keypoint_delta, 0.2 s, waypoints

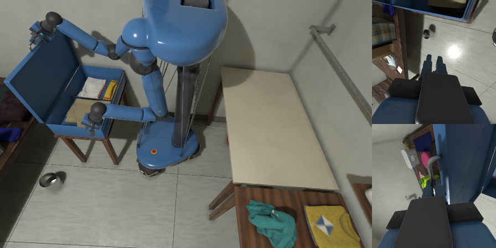R -811 676 1007, -79 61 3, 61 79 -3, 10. L -469 934 588, -50 86 2, 86 50 -4, 14. Base. Camera 1215, 8 81 58, 99 -10 0

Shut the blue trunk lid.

R537504499505508500501500501 L500500500 B500500500
